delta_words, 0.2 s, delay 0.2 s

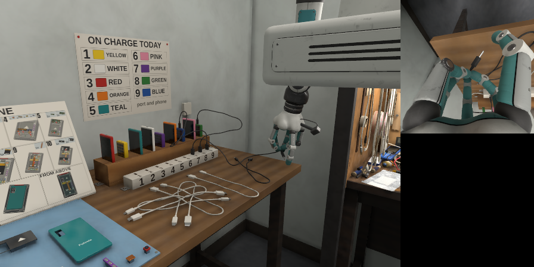R 290 280 923, -12 97 21, -95 -17 25, 2, tips 0 -1 133, 75 -24 147, 7 11 136, -7 11 148, -10 -4 148. Base. Camera 354, 0 23 97, 100 1 0

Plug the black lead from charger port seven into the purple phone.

R right 0 tipaway 0 open 2t500490512i484505505m499499502r501497499l502501499 B500500500
